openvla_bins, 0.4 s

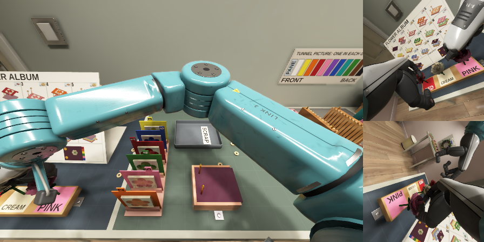R -339 135 312, -18 49 86, -95 14 -28, 2, tips 18 34 107, 19 56 108, 7 45 64. L -456 149 221, 0 76 65, 26 62 -74, 24, tips 16 -19 106, 17 -74 108, 6 -43 74. Base. Head -28 40. Camera 404, 0 -77 -64

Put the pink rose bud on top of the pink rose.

128 128 128 128 128 128 21 128 124 129 128 133 128 128 128 128 128 128 128 128 128 128 65 128 128 128 128 128 128 128 128 128 128 128 128 128 128
